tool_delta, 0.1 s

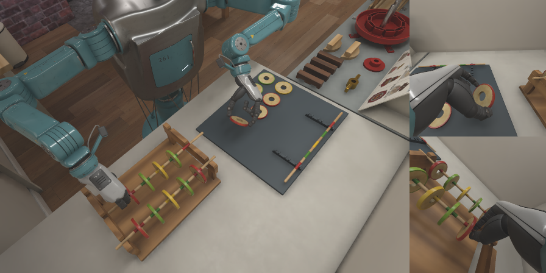R -260 638 236, 0 100 0, 71 0 -70, 0, tips 15 37 125, 16 55 126, 6 44 67. L 72 648 502, -38 77 -52, -86 -8 50, 41, tips 15 -8 124, 15 -84 126, 7 -44 67. Base. Camera 742, -6 83 56, 100 7 0

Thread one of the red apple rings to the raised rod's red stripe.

R500500500t500506498i501494498m500500500 L528535518491524512485t500496500i500504500m500500500 B500500500
